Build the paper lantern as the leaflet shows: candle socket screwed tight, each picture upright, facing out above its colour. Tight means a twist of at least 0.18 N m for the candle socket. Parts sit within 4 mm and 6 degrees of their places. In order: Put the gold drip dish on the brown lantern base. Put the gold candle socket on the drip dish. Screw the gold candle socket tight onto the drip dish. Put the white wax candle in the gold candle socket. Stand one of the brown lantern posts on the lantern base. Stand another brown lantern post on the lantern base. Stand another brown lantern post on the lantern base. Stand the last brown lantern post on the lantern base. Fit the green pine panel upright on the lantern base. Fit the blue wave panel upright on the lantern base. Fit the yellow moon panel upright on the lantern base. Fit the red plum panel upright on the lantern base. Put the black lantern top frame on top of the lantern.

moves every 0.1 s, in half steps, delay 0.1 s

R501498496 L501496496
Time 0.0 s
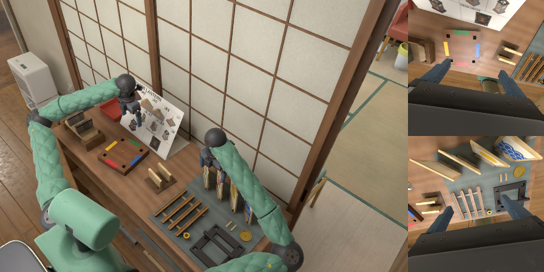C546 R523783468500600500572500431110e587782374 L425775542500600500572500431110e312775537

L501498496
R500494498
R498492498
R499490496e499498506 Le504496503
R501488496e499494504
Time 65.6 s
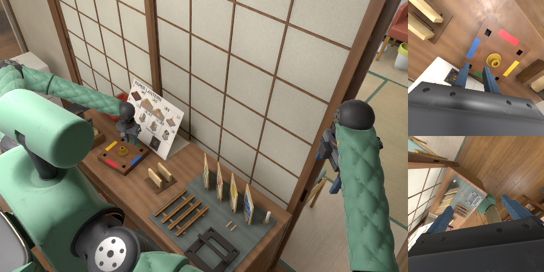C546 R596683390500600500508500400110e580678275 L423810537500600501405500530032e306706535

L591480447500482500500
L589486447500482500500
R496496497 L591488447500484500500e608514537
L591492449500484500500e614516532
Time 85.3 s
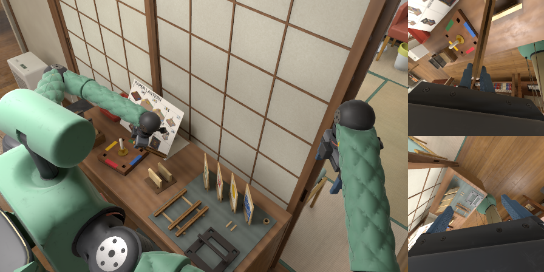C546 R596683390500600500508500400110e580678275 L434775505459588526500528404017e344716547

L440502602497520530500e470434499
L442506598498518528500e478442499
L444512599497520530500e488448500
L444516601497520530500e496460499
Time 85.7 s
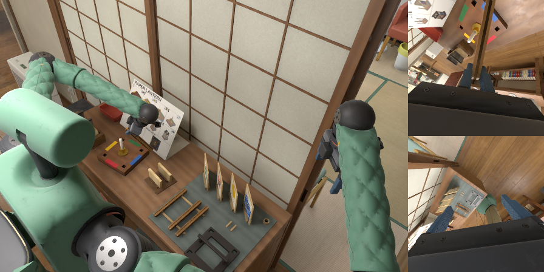C546 R596683390500600500508500400110e580678275 L421776527445578531481524405017e335701547

L444520599499520530500e498472502
L445524597499520530500e500482500
L447530597497520530500e504494503
L449532593498520528500e506500501
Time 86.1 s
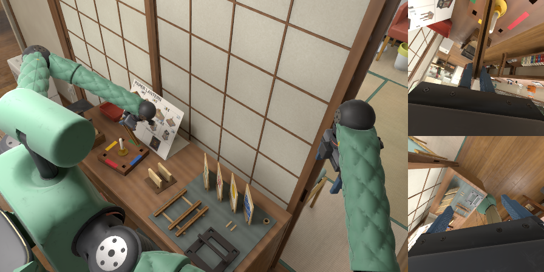C546 R596683390500600500508500400110e580678275 L410781548433564538462515409017e332694546

L451532592498520526500e508504503
L460528577499518522500e516504502
L469524558499514518500
L480522535500508512500
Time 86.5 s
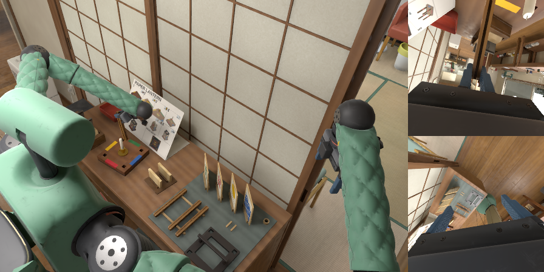C546 R596683390500600500508500400110e580678275 L399788568427551546449503414017e331694546

L492520513
L498512502500502500500
hold
hold
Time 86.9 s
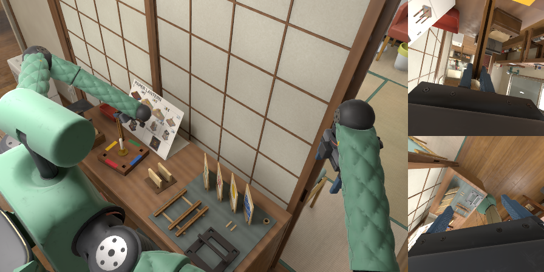C546 R596683390500600500508500400110e580678275 L397792573426547548445500416017e332695546

hold
hold
L500500498
hold
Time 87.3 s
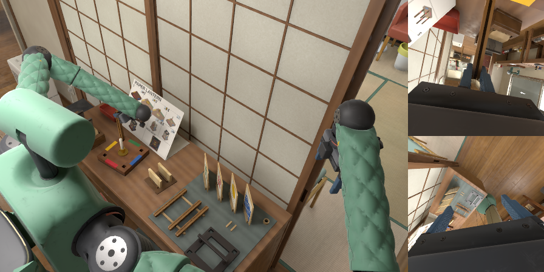C546 R596683390500600500508500400110e580678275 L397792573426547548445500416017e332695546

hold
hold
hold
L496502499
L496506499500502500500
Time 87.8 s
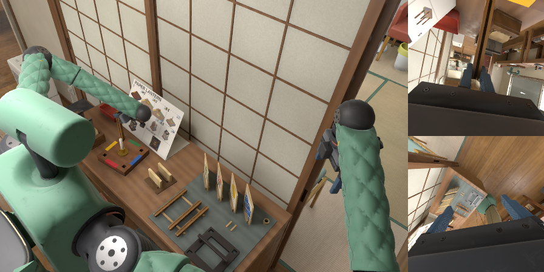C546 R596683390500600500508500400110e580678275 L397793572426547548445500416017e332695546

L496512499
L498516498
L498522498
L498524498
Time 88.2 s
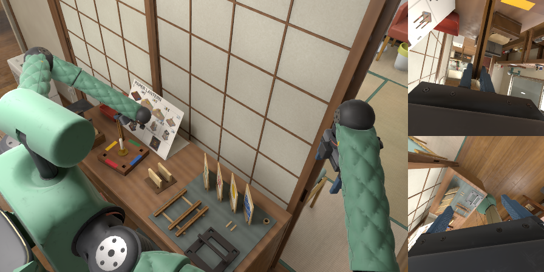C546 R596683390500600500508500400110e580678275 L397796572427547549444500417017e333697546

L498522500
L498516500
hold
hold
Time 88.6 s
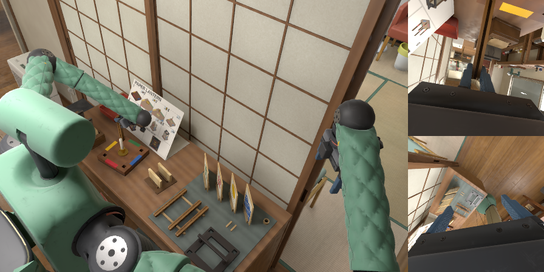C546 R596683390500600500508500400110e580678275 L397801573427547549445500417017e335699547

hold
L498498500500500500514
L498498500500500500510
hold
hold
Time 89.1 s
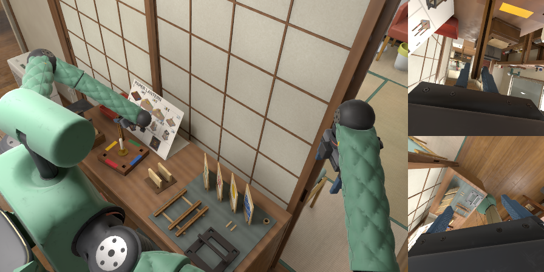C546 R596683390500600500508500400110e580678275 L397801573427547549445500417027e336699547

L501490496
L505478493e516490504
L520468489501498496500
L541466486501494492500
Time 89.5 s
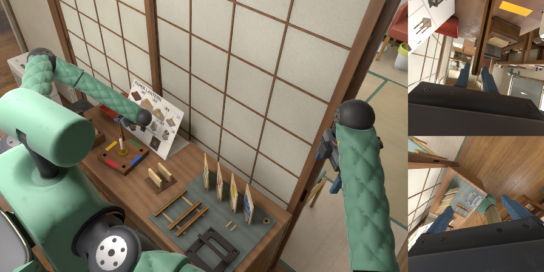C546 R596683390500600500508500400110e580678275 L398798572427547549445500417027e336698547

L562474481502490484500
L581486474504486476500
L581498460503482470500e557512511
L572504440503480468500e543512509
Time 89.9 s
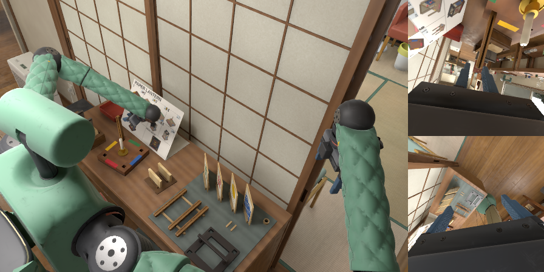C546 R596683390500600500508500400110e580678275 L413794567430556544453509412027e341698548

L560506424503480468500e536520506
L556506412503480466500e526524504
L549506408503482466500e522518503
L546508402503480466500e528520502
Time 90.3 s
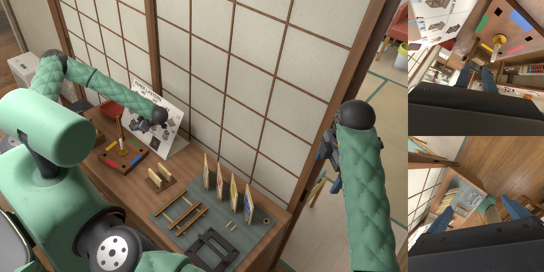C546 R596683390499600500508500400110e580678275 L427795550440571536470521407027e347701550

L544508398503480468500
L544508398503480468500
L544510398503480468500
L544508398503480466500e532524503
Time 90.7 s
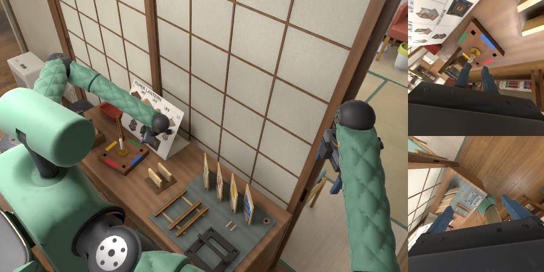C546 R596683390499600500508500400110e580677275 L438797528454583530490529405027e351705550

L542506399503482466500
L542506399503482466500
L544506398501480466500
L546506396501480466500e551534500
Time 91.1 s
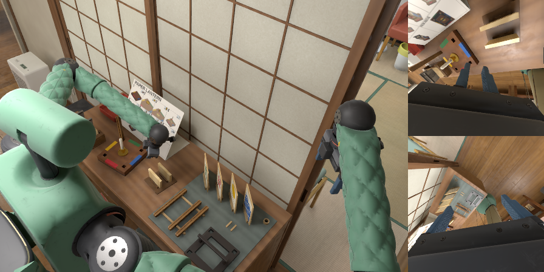C546 R596683390499600500508500400110e580678275 L448799506472592528512532406027e357711550

L544508402503480468500
L542510401503480466500
L537514405503480466500
L530520412503482468500e550554490
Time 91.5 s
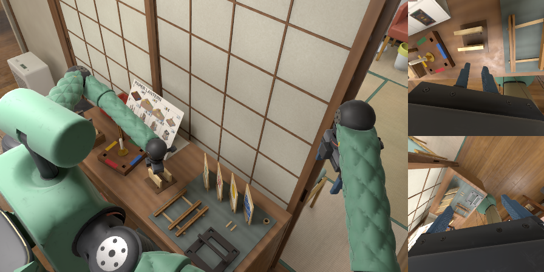C546 R596683390499600500508500400110e580678275 L458801484491596527534528410027e368720549

L521530416503482466500
L514538423503482466500
L505548430503482466500
L496560437503480466500e509582471
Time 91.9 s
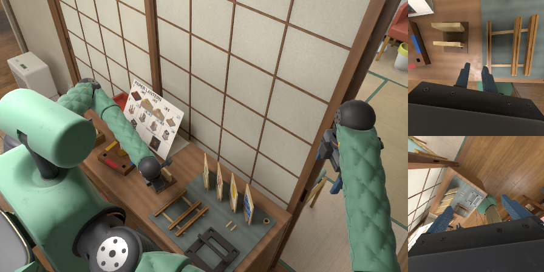C546 R596683390499600500508500400110e580678275 L463809466510595530552520417027e377734546

L484572447503480466500e493580469
L477582454503482468500e475584466
L472582461503484470500e465580462
L473570467504486474500e471566467
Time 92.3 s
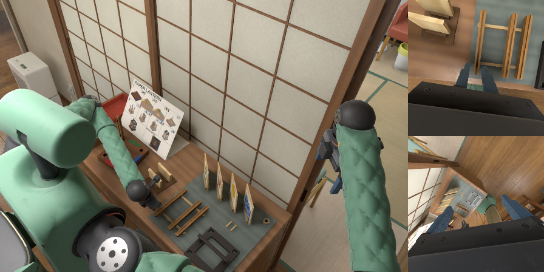C546 R596683390499600500508500400110e580678275 L460825455528590535567508426027e376753539

L479554477503490480500e480546475
L490534488502494488500e490526486
L494518497
L496508499
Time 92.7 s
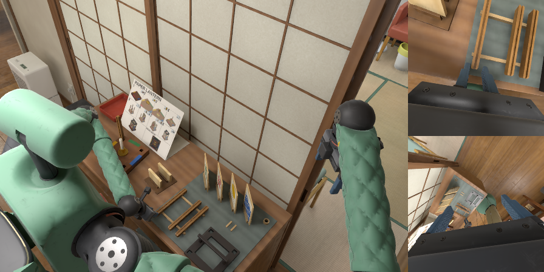C546 R596683390500600500508500400110e580678275 L457836450536585538573500431027e371764533

hold
hold
hold
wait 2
L498498502
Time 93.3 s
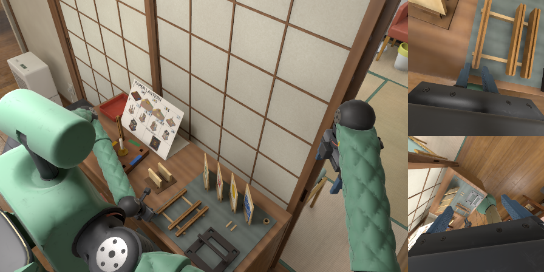C546 R596683390500600500508500400110e580678276 L457836450536585538573500431027e370765532

hold
hold
hold
L499508504
L505518509
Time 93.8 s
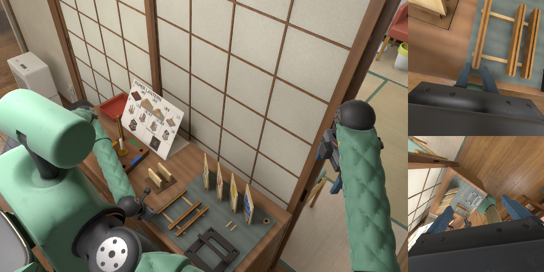C546 R596683390499600500508500400110e580678276 L457836451536585538573500431027e370765533

L510530514
L514536516e506500499
L512530514500500498500e508498501
L507516509
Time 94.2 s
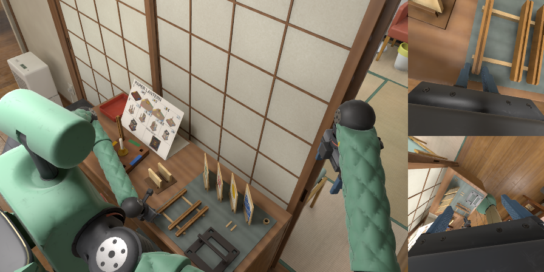C546 R596683390500600500508500400110e580677275 L459843453536585538573500431027e370765532

L501506504
hold
hold
L498498500500500500473
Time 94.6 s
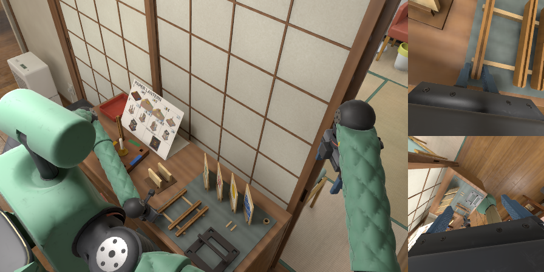C546 R596683390499600500508500400110e580677275 L460845455537585539573500431027e370765532

hold
hold
hold
L496496499
L496482499
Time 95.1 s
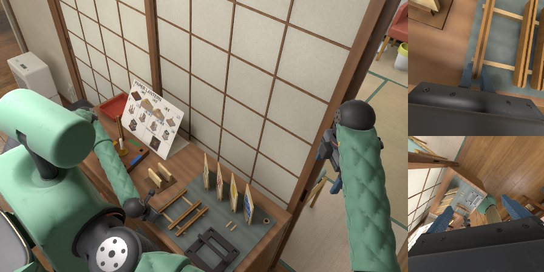C546 R596683390499600500508500400110e580677275 L461846455537585539573500431017e370765532

L498464502498500500500
L501440508493500505500e503464521
L503416517489498508500e505444531
L507400521486498512500e503434535
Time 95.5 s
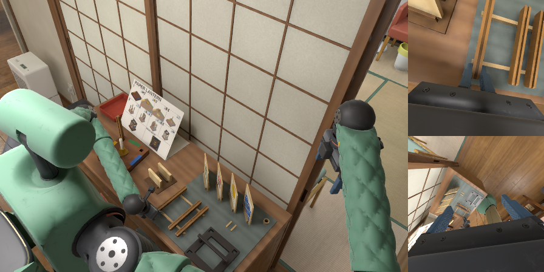C546 R596683390500600500508500400110e580677275 L461838455535586537573500431017e370762534

L507396523484498514500e499428534
L504394525484498514500e497426534
L505396523484498514500e499428530
L506394525482498513500e496424528
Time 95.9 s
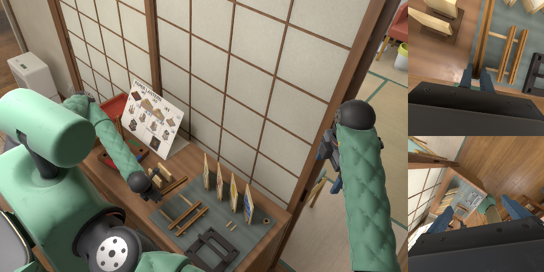C546 R596683390499600500508500400110e580677275 L462817460526593527574498432017e369747541

L504392527482498513500e492422525
L499394532482498513500e485424520
L492398537481498515500e473426518
L481404546481498515500e455428513
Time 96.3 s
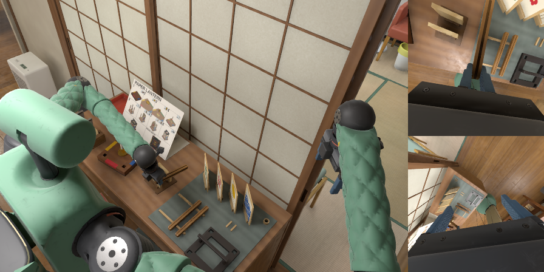C546 R596683390499600500508500400110e580678275 L464794466516598514575497434017e365730547

L469410554481498515500e440430509
L458422562479498517500
L451432569479498517500
L440442574481496515500
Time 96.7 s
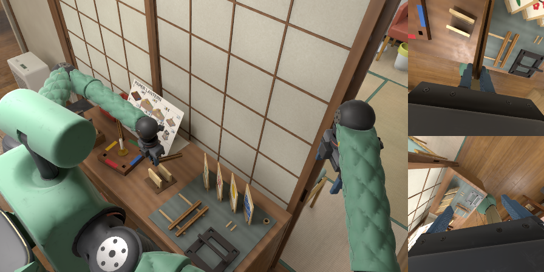C546 R596683390499600500508500400110e580678275 L458775478504600500576496435017e351715549

L434454575483496516500
L431462576483498516500
L429466580484498514500e419470475
L427468580484498514500e425474474
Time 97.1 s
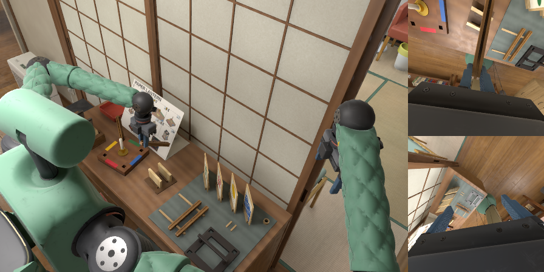C546 R596683390500600500508500400110e580678275 L445764494493599485578496437017e330707545

L427468578484498514500e431478475
L427470578484498514500
L427468580484498514500
L430468576483498516500
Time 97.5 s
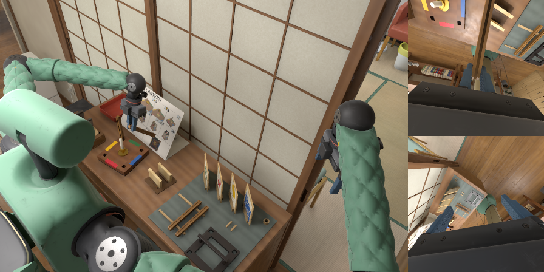C546 R596683390499600500508500400110e580678275 L429757511484595472579496439017e312702538

L427468578483498516500
L425474577483500516500
L422484575481500517500
L419502566479498519500e485498492
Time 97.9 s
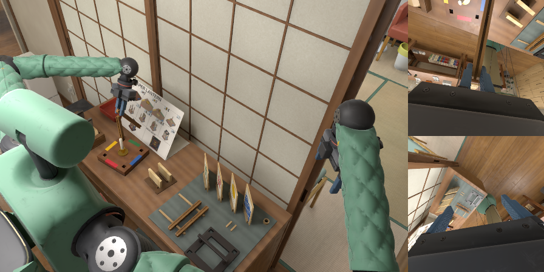C546 R596683390500600500508500400110e580678275 L413751529475588460580496441017e302700533

L416522560479498519500
L425548541479498519500
L429572525479498519500
L440586507481498517500
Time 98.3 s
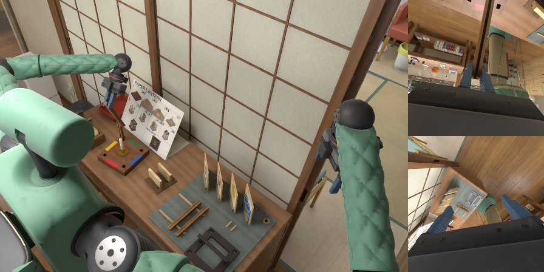C546 R596683390500600500508500400110e580678275 L396756541465576445582497443017e297700530

L450592494483500516500
L455596489483500516500
L457592487486498514500e524520514
L463580488488498510500e521518511
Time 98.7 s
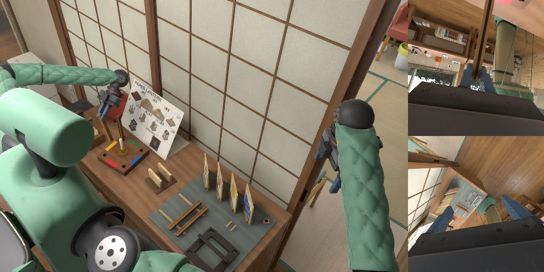C546 R596683391500600500508500400110e580678275 L385776542456562434583499444017e297705529

L471564491491500509500
L483546493493500505500
L494526497
L498510498
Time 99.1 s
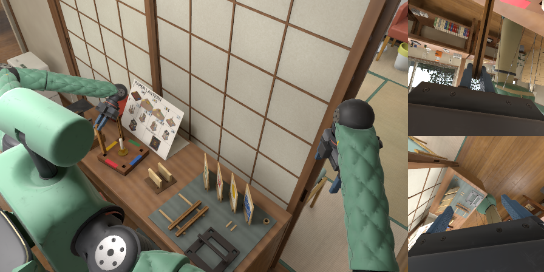C546 R596683391500600500508500400110e580678275 L378791540453553429583500445017e299708531

hold
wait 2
L498498498
hold
L501498496
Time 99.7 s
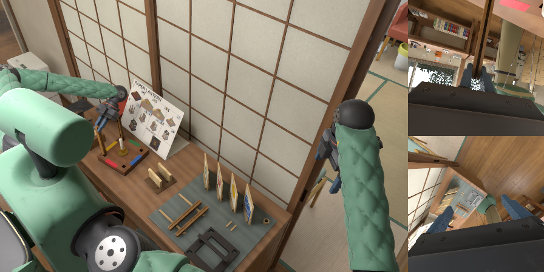C546 R596683391500600500508500400110e580678275 L378793540453553429583500445017e300709531

hold
hold
hold
L499502496
L499508496
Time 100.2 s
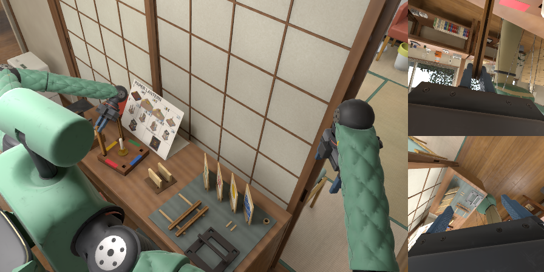C546 R596683391500600500508500400110e580678275 L378793540453553429583500445017e300709531

L499512496
L498516498
L498520498
L500522498
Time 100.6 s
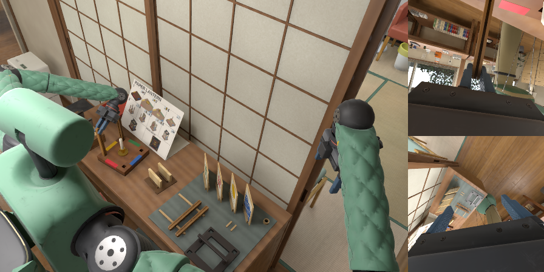C546 R596683391500600500508500400110e580678275 L378797540453553429583500445017e300710531

L500520498
L500514498
L498506498
hold
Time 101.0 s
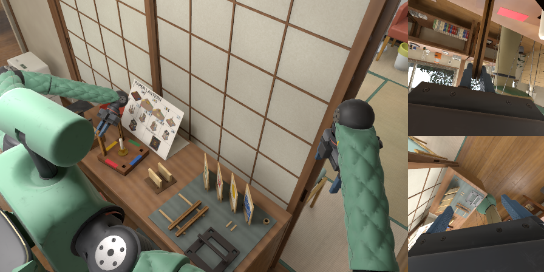C546 R596683391500600500508500400110e580678275 L378801540453553429583500445017e302712532

hold
L498498498500500500515
L498498498500500500510
hold
hold
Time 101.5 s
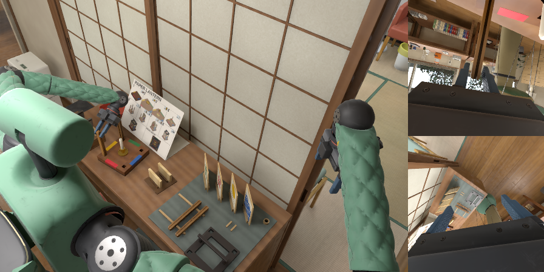C546 R596683391500600500508500400110e580678275 L378801540453553429583500445029e302712532

L500490500
L503476505
L512464502502500498500
L522454491507502497500
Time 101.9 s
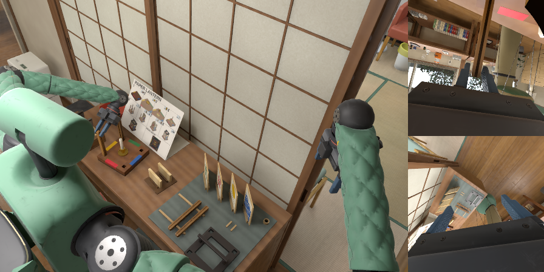C546 R596683391500600500508500400110e580678275 L379799540453553429583500445027e302711532

L535458471513502494500
L546474450518502489497
L557492434521502485500e507496505
L565508423523502481500e513500508
